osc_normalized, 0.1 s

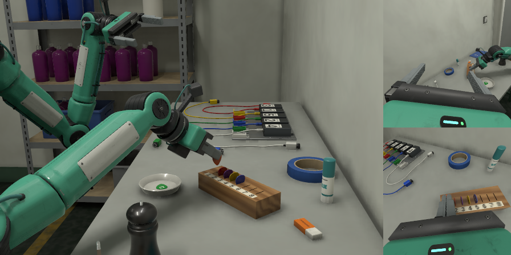R 727 69 89, 59 53 -61, 66 -75 0, 0. L 520 364 344, 86 -51 -9, -49 -75 -44, 110. Camera 781 -824 413, -11 95 -28, 99 11 -3

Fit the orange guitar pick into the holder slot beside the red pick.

[0.003, 0.001, -0.018, 0.000, 0.000, 0.000, 1.00, 0.000, 0.000, 0.000, 0.000, 0.000, 0.000, -1.00]
